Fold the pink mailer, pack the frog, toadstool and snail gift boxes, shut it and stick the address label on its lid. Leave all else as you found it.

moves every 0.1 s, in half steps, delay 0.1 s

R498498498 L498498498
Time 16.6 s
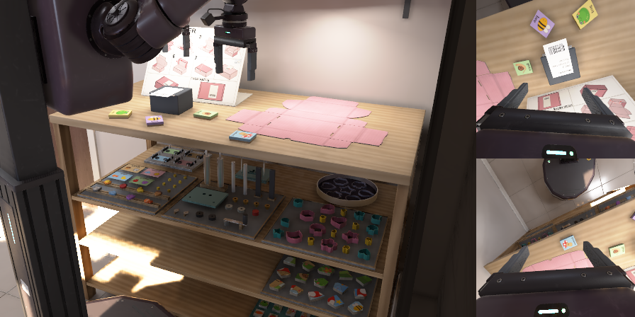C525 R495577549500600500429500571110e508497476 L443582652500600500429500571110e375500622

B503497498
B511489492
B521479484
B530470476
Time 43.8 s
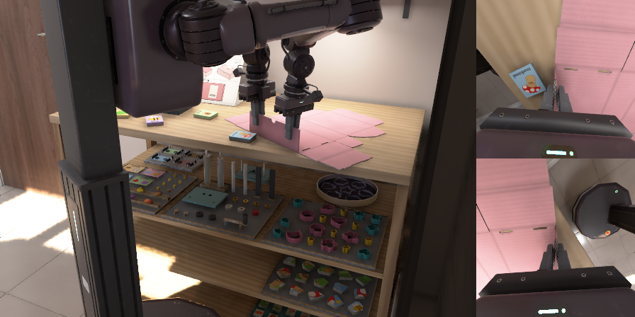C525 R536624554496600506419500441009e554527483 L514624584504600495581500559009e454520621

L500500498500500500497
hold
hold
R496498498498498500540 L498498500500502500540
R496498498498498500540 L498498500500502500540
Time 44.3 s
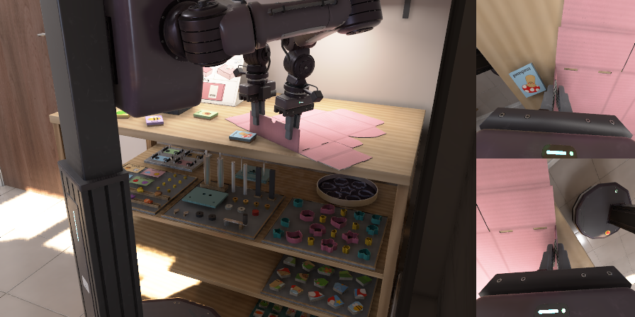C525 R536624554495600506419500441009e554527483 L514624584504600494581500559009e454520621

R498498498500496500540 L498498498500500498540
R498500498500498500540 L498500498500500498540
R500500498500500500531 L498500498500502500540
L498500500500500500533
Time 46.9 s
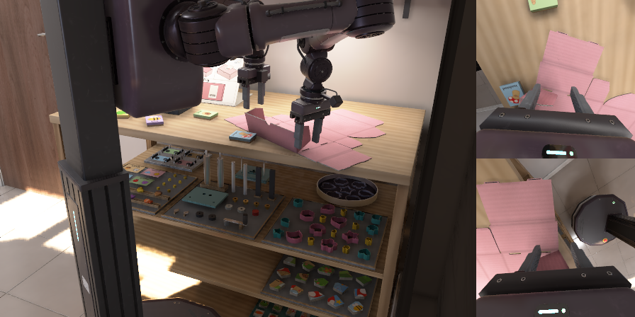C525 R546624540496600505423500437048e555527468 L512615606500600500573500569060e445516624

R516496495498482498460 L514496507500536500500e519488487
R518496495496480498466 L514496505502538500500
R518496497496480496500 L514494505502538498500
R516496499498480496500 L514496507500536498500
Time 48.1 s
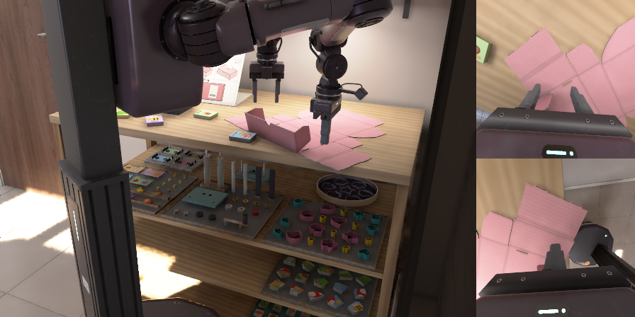C525 R559623540499600500459500409000e554522472 L522614611500600500599500488060e453513619

R520500507500480498500 L514496507500536500500
R518500507500480498500 L512496507500536498500
R518500507500480500500 L512496505500538498500
R518500507500480500500 L512496507502538500500e519506489
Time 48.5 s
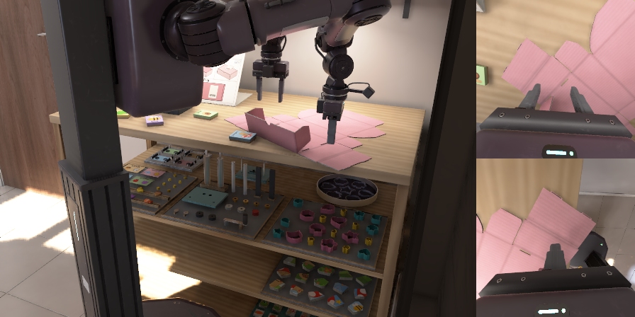C525 R563623542500600500474500404000e554521475 L525613613500600500592500460060e456513618

R518502507500480500500 L514494507502536500500e518510491
R520502507500480500500 L514496507500536500500
R518500507500482500500 L514496505500536500500
R518500507500482500500 L514496505500536500500e516508491
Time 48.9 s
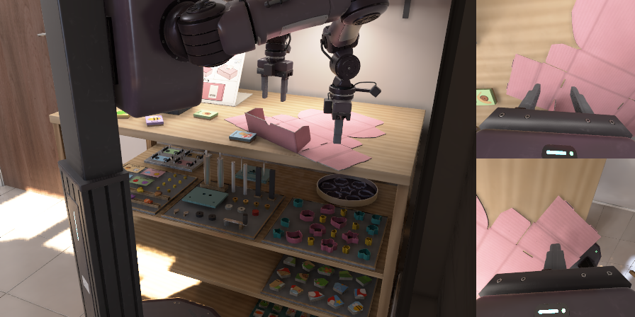C525 R568624543499600499489499401000e554521478 L529612614500600500577500436060e459514615

R518502507502480500500 L512496507500538500500e514514495
R518502507502480500500 L512498507500538500500
R518500507500480498500e499512518 L512496505500536500500
R518500507500480498500e501518516 L514494505500536498500e517506489
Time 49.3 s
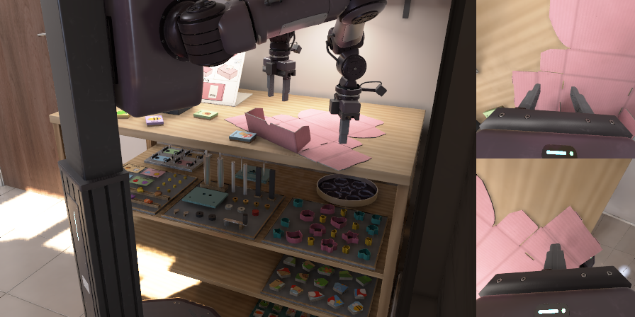C525 R573624545500600500504500400000e553522480 L532612616500600500555500417060e461515614

R518502507500480500500 L514494507500536498500e516512491
R520500507500480500500 L512496507500536500500
R518500507500480500500 L514500503500530500500
R518500507500480500500 L518504499500522500500
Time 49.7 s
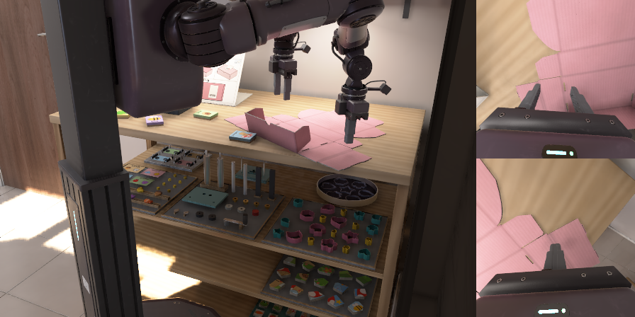C525 R577625547499600500520500402000e553523483 L536611617500600500531500405060e464515612

R518502507500480498500e499516520 L518512491500512500500e529528483
R518502507500480498500e499520518 L521518487e529536485
R518502505500482500500 L525524483500492500500
R518500509502480500500 L529530477500480500500
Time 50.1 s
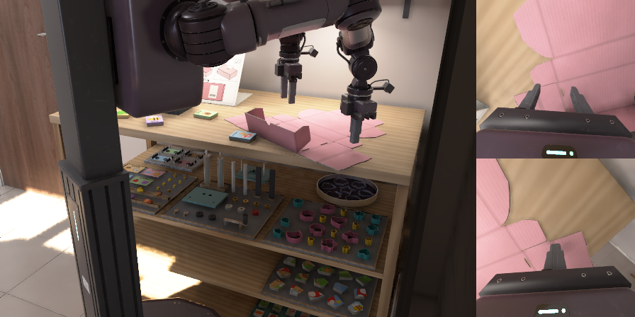C525 R582626549500600500535500406000e553525486 L542616615500600500528500404060e470521608

R518500507500480500500 L531536472502470498500
R518500507500480500500e495516528 L534538470502466498500
R518500507500482500500e497522522 L529540471500468500500
R518502505500482500500 L523540475500472500500
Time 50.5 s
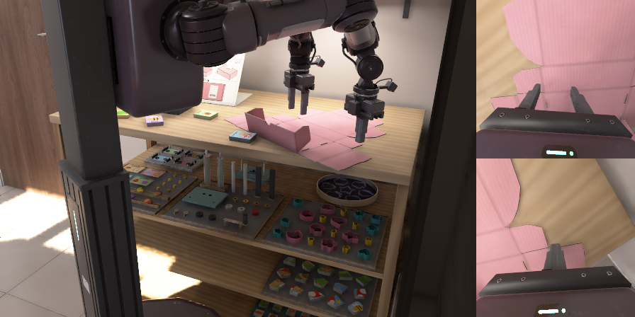C525 R587626551499600500549500413000e552527490 L549624608500600500550500414060e478530600

R514502505500484500500 L515540483500480498500
R508498504500488498500 L504540492500490498500
R506496504500490498500 L498532498
R504498502 L494522500
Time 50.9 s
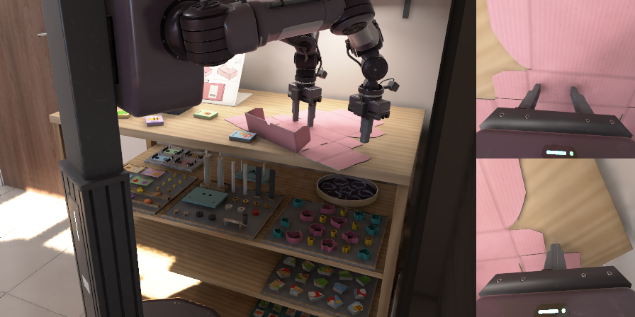C525 R590626552500600500558500418000e551528493 L552632606500600500558500419060e481537596

R500500502500498500500 L494518500
hold
hold
hold
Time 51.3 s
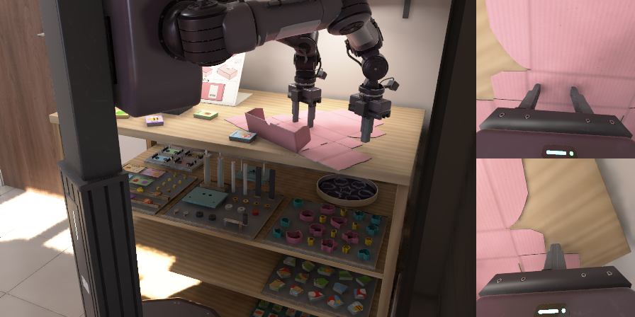C525 R590626552500600500558500419000e551528494 L552632606500600500558500419060e481537595

hold
hold
hold
R496498502
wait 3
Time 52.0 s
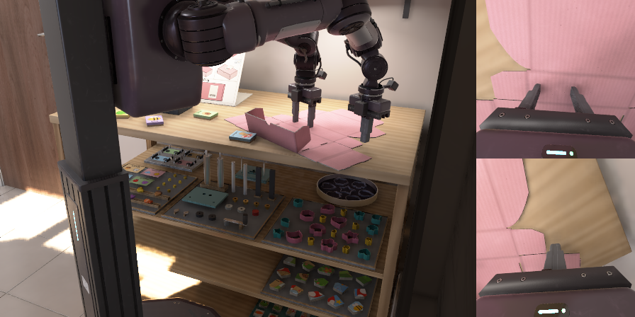C525 R589626552500600500558500419000e551528494 L552632606500600500558500419060e481537595

R498518500
R498536498
R496534500500498500500
R496522506
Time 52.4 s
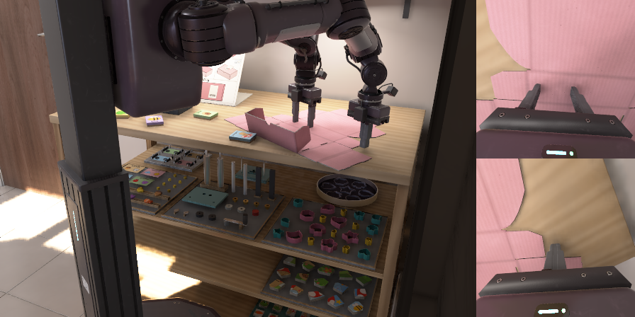C525 R589632552500600500559500419000e551532494 L552632606500600500558500419060e481537595

R491512512
R487504515
R483504521
R483502521
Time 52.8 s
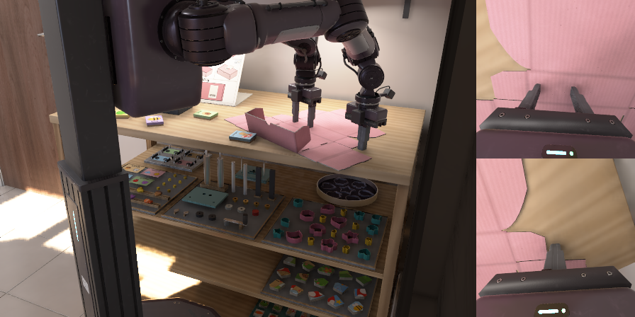C525 R588633554500600499559499419000e550532496 L552632606500600500558500419060e481537595

R485502517
R492502510
hold
hold
R492496510506500504500
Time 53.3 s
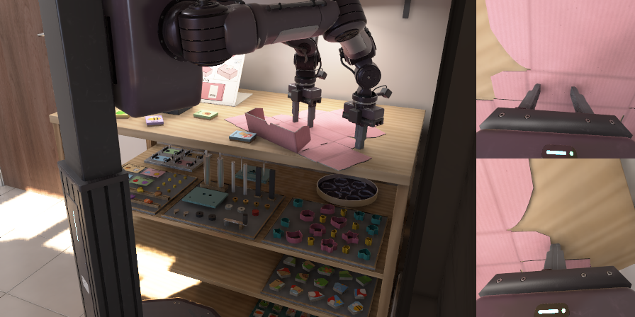C525 R587633555501600499559499419000e550533497 L552632606500600500558500419060e481537595

R492490510510500506500
R492484510517500513500
R489482511525498517500 L494518500500500500500
R489482513529498521500
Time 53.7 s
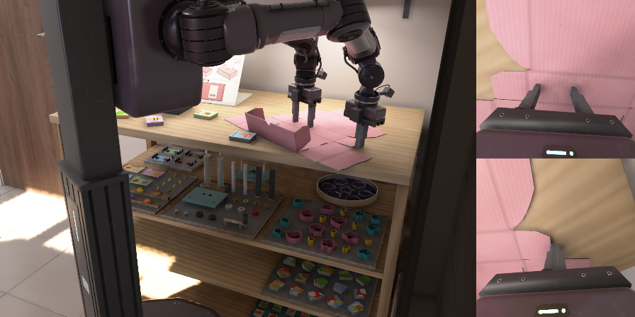C525 R587631555494600508558510419000e553532490 L552632606500600500558500419060e481537595

R487482515529500523500
R485480519529500521500
R481478523527500519500
R477478529517508517500
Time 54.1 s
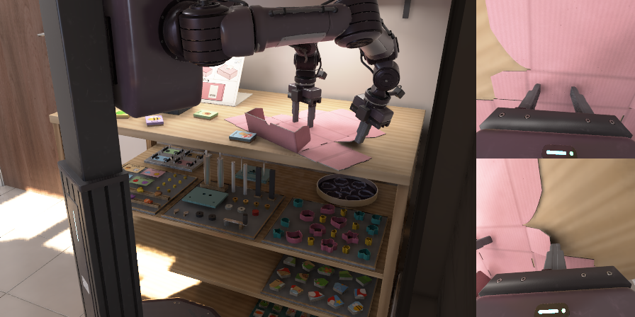C525 R586627556480594528554535423000e555534480 L552632606500600500558500419060e481537596

R470480533505516514500
R466482538497522514500
R464488540495524514500
R462498540493526512500
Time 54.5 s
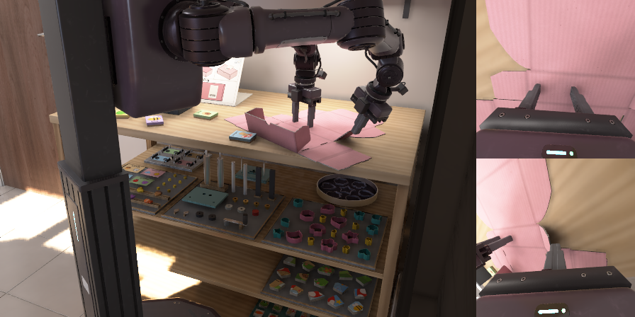C525 R582620561476591534540542418000e555534480 L552632606501600501558500419060e481538596

R470500535491530512500
R472496531491532512500
R470500533491532512500
R468506536489532511500
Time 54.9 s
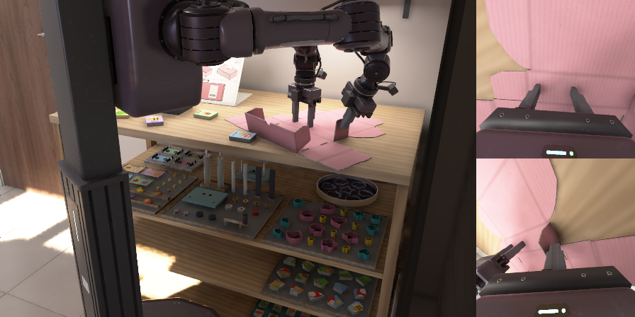C525 R575621569475591534516539409000e555537483 L552632606500600500559500419060e481537595

R470514535488534509500
R470524533486534507500
R476530531486532507500
R493530530486530505500
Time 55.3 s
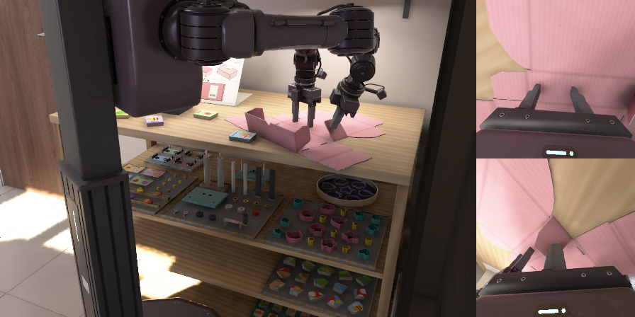C525 R569625577477592531489530405000e553541491 L552632606500600500559500419060e481537595

R507528526488526503500
R507522518492516502500
R502516508
R498510502
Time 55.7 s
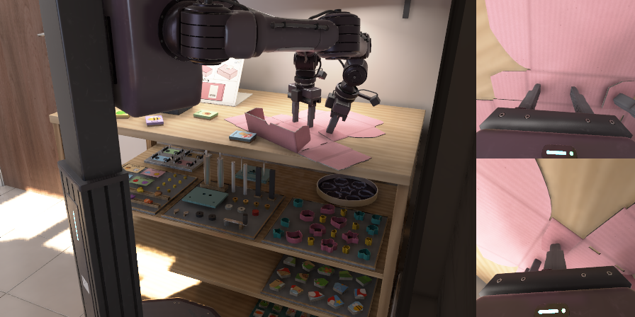C525 R570630581479594527473521406000e549544499 L552632606500600500559500419060e481537595

hold
hold
L490494500500500502460
L482470505500500502460
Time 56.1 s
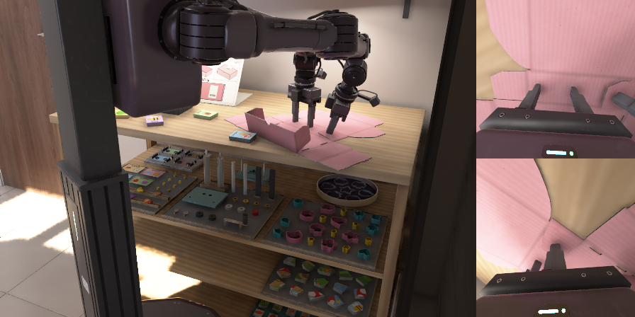C525 R570630581480594528473522406000e549544499 L552632606500600500558500419060e481537596

L473462521500500498460
L464472536
L460486544498500500460
L460494546498500502460
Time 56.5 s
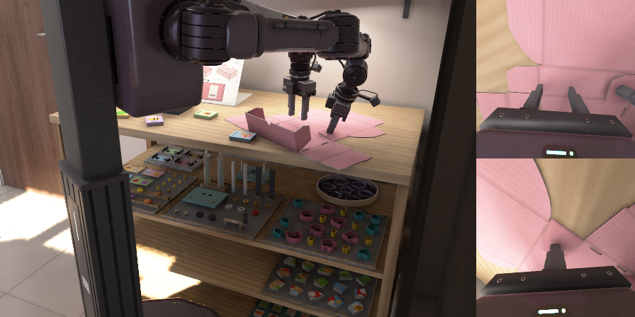C525 R570630582480594528473522406000e550544499 L546626612501600500559500419036e474531606

L460500548500500502471
L462500548
L462498548
L460498548
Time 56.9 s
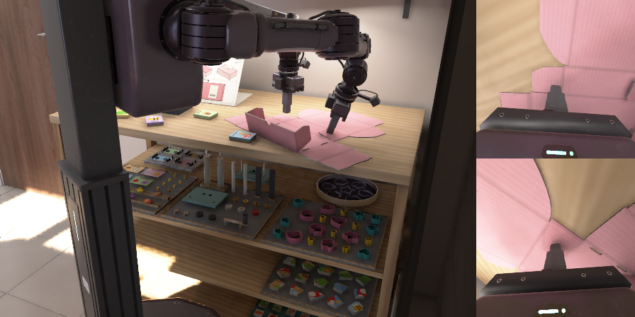C525 R570630582480594528473522406000e550544498 L538626623500600500559500419000e467529613

L460498548
L462500546
L470500537
L479502525
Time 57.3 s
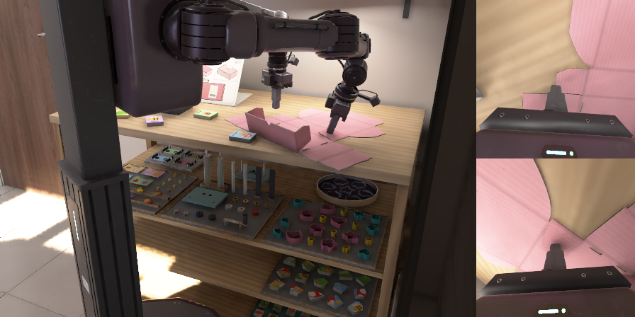C525 R570630582480594527473522406000e550544498 L530626633500600500559500419000e461528618

L489520511
L496540502
L500538496
L502524494
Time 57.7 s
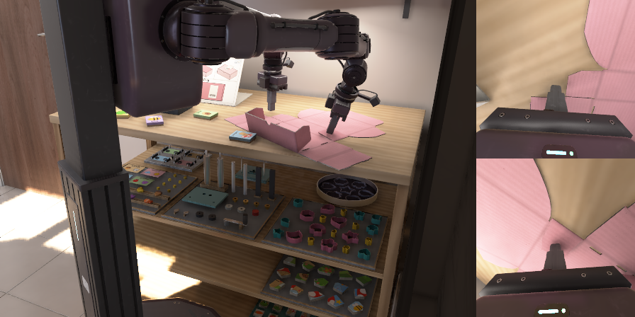C525 R570630582480594527473522406000e550544498 L528631636500600500559500419000e461532618

L504512490
L509506484
L515504477
L517504473
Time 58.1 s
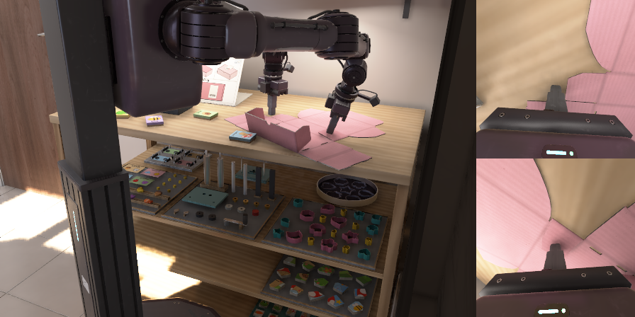C525 R570630582480594527473522406000e549544499 L529633634500600501559501419000e463533617

hold
L505504486
hold
hold
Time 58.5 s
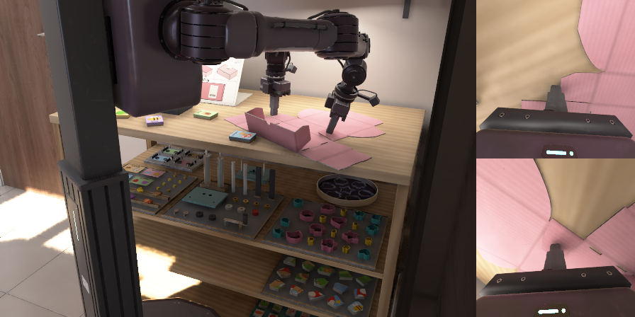C525 R570630582480594527473522406000e550544499 L530633633499600501559502419000e464533617

L507498486494502496500
L507492486490502492500
L507486486483500487500
L507482486475500483500
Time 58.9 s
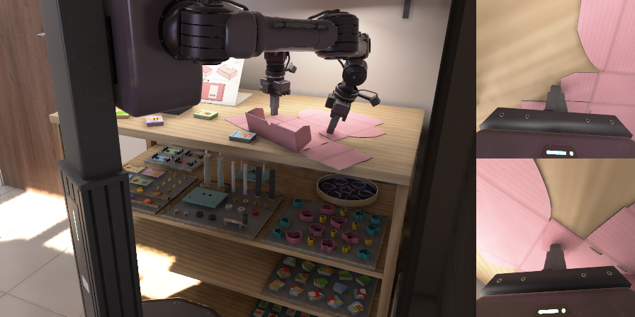C525 R570630582480594527473522406000e550543498 L531632632502600497559496419000e460533619

L507480486471502479500
L507480484469502476500
L511480481469502476500
L513478475473502481500
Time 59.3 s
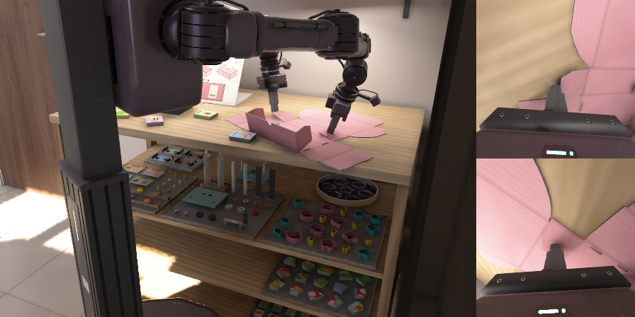C525 R570630582480594527473522406000e550543498 L531628631517596477557471423000e450534626

L520476469483502487500
L524478463490502494500
L528480457
L528488453
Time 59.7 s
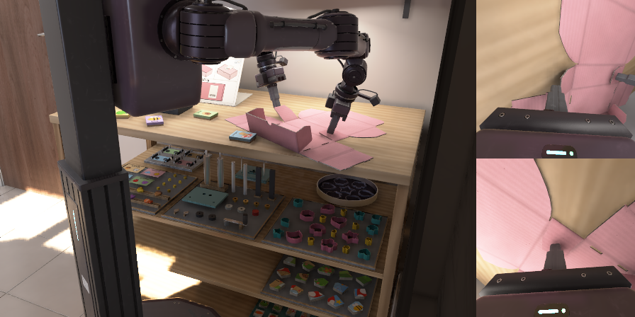C525 R570630581481594527473521406000e550543498 L534623628525591467554459427000e448534626

L528496451
L528498459
L524494463
L524500463
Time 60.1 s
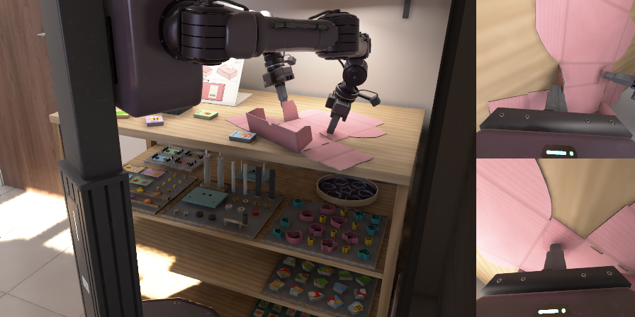C525 R570630582480594528473522406000e550543498 L540621619524591466553458426000e452534624

L524510463502500500500e529506483
L524518465e531504480
L520526469504500502500e533512478
L517528473508500504500
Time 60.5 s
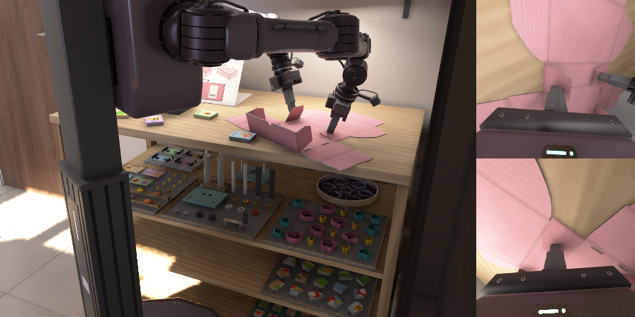C525 R570630582480594528473522406000e550544498 L546624611524591467553459426000e458535621

L511530481508500506500
L507526488506500504500
L502518494504500502500
L500512496
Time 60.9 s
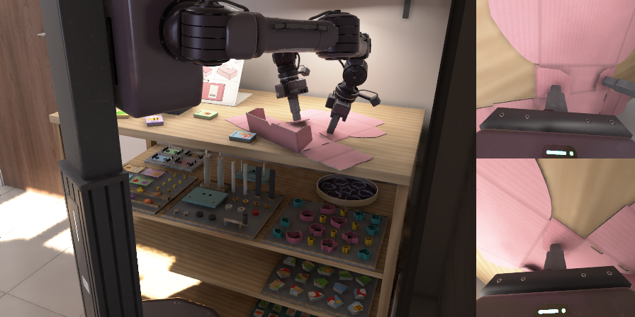C525 R570630582480594528473522406000e550544498 L548630608520594472555465424000e463538617

hold
hold
R500492494 L496488504
R509474486500498500500 L491468512502498502500
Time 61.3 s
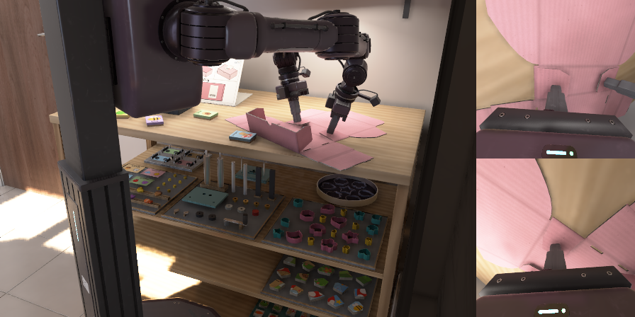C525 R570630581480594527473522406000e550543498 L548630608520594472555466424000e463537617

R521456471498498498500 L481454527506498502500
R526450459494498496500 L468452536508500504500
R533462448490500492500 L458468546513500511500
R535478444487500489500 L459480550519500515500
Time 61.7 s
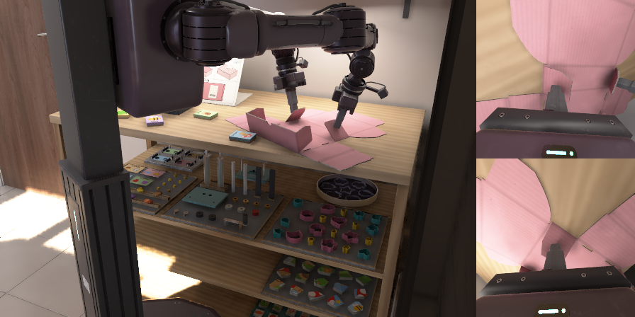C525 R576621575482595524475519405000e552537493 L544621615517596477556471423000e459530620

R529488449483506489500 L480472539523500517500
R516488463481514489500 L503460522525500519540
R497476478481522489500e493472516 L514456507521500517500
R479466489482528491500e489462519 L518460497515500513500
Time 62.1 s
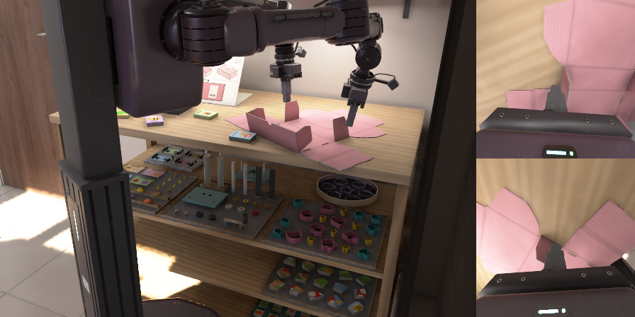C525 R581618566491599512469509405000e552532493 L541615623504600494559493420000e467524612

R468460496486530493500e487462521 L514478493510500506500
R462464500486532493540e485466523 L513494489
R448472503488532495540e485468521 L511502489
R430482507492532498540e487472517 L511506489
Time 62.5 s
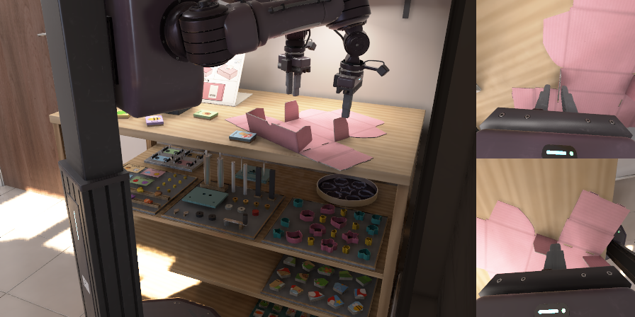C525 R574610565499600503447502415000e550523495 L545611621500600500559500419036e473523605

R413492510496532498540e487472513 L506520492
R403498511498532500540e485472515 L502536494
R401506511500532502540e485480519 L498546496
R409516512500530500536e491500520 L496548498
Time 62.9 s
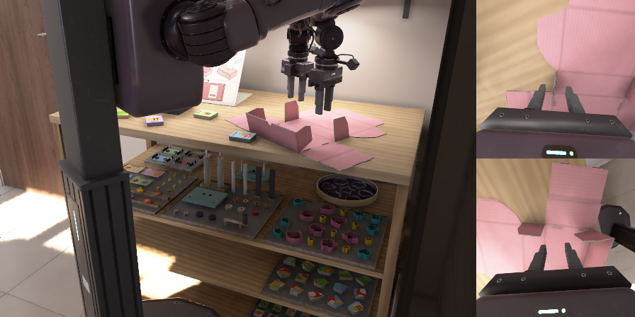C525 R555609568500600500428500431051e547517497 L547617620500600500559500419040e476528603

R437544511500520500500e497528526 L496538498
R466572508500510502500e499544528 L496524498
R486580503
R494574502 L496502498
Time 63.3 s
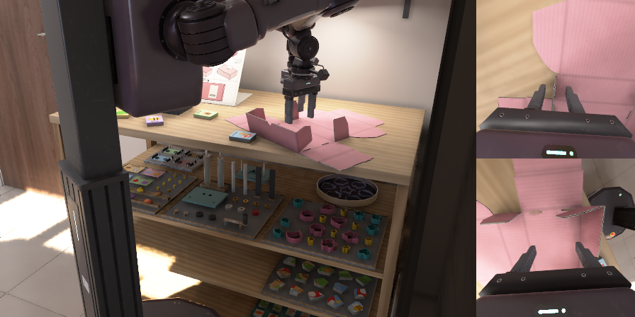C525 R543621570500600500420500441080e547524502 L547624620500600500559500419040e476532603

R496558500e501546512
R496542498
R498526498
R498516498
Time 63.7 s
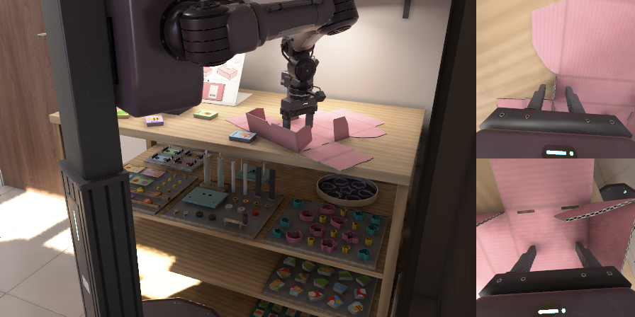C525 R543632571500600500419500441079e547531503 L547624620500600500559500419040e476532603

R498516498
hold
hold
hold
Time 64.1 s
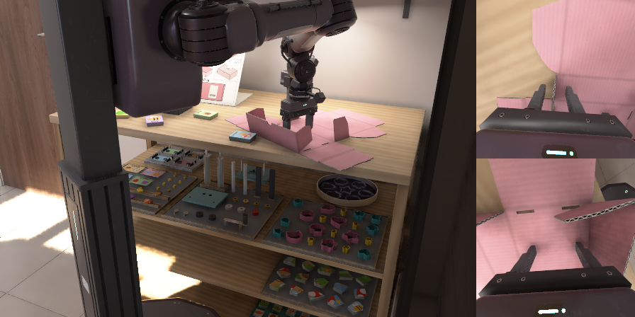C525 R543632571500600500419500441079e547531504 L547624619500600500559500419040e477532602

hold
hold
hold
L498500502
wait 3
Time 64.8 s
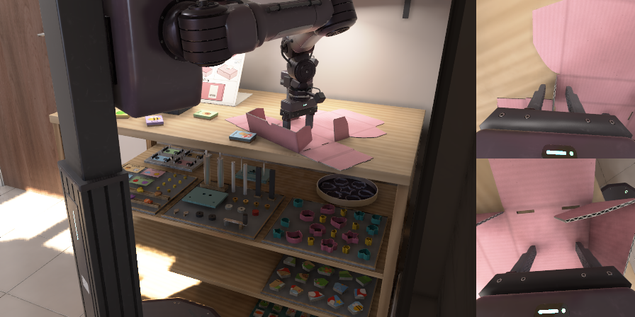C525 R543632571500600500419500441079e547531504 L547624620500600500559500419040e477532602

L498498498500500500497
hold
L498500500
hold
L498500500500500500497
hold
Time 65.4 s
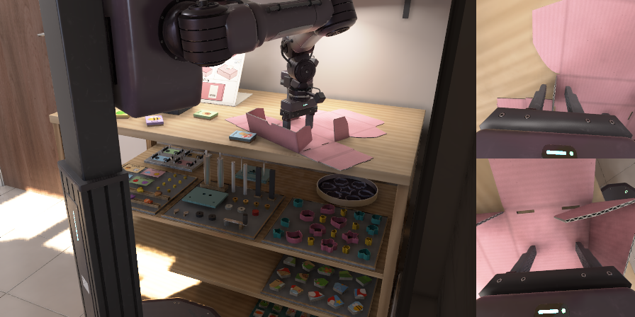C525 R543632571500600500419500441079e547531504 L547624620500600500559500419034e477532602

L498500500500500500497
hold
L498500500500500500497
hold
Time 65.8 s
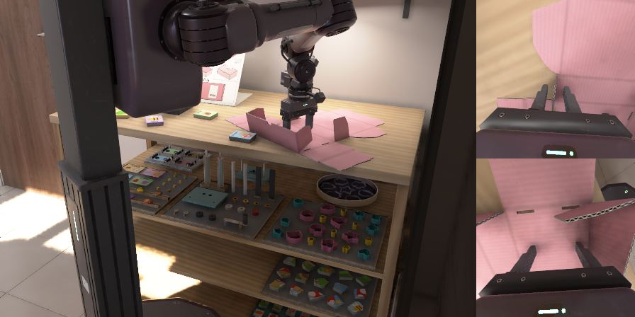C525 R543632571500600500419500441079e547531504 L547624620500600500559500419028e477532602

L498500500500500500497
hold
L498498498500500500497
hold
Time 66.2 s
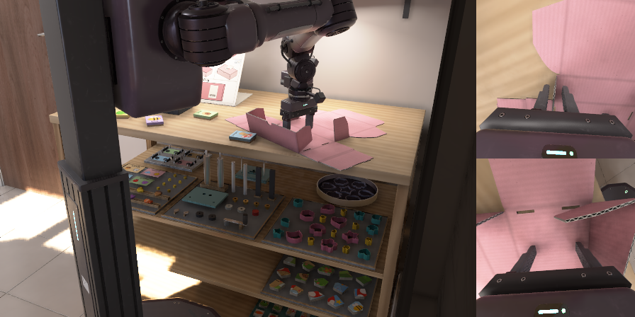C525 R543632571500600500419500441079e547531504 L547624620500600500559500419022e477532602

L498500500500500500497
hold
L498500500500500500497
hold
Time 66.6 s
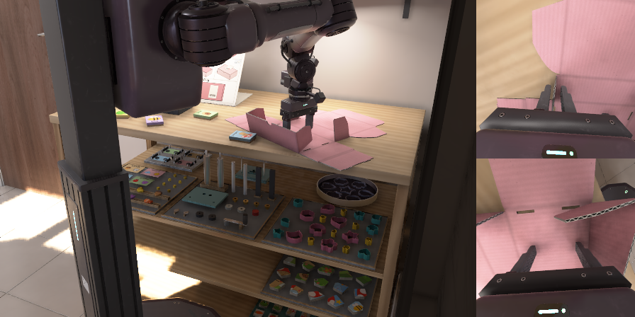C525 R543632571500600500419500441079e547531504 L547624620500600500559500419016e477532602

L498500500500500500497
hold
L496500500500500500497
hold
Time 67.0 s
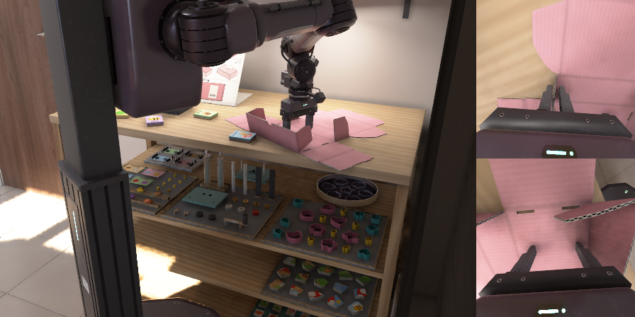C525 R543632571500600500419500441079e547531504 L547624620500600500559500419010e477532602

L498500500500500500497
L498500498
L498500498500500500497
hold
